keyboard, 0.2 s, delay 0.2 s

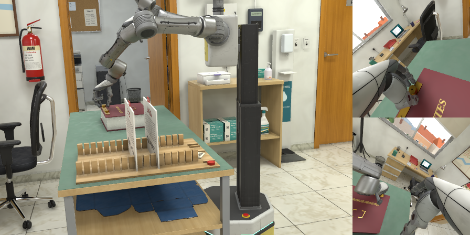R -260 50 2167, 0 100 0, -100 0 4, 104, tips 9 -10 133, 25 112 135, 7 113 135, -11 113 131. L -413 385 2041, 0 100 0, 97 0 -23, 31, tips 15 -27 134, 25 -74 136, 6 -75 135, -11 -43 71. Base. Camera 1333, -1 23 97, 100 3 0

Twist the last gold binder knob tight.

L> a1 r1 q25
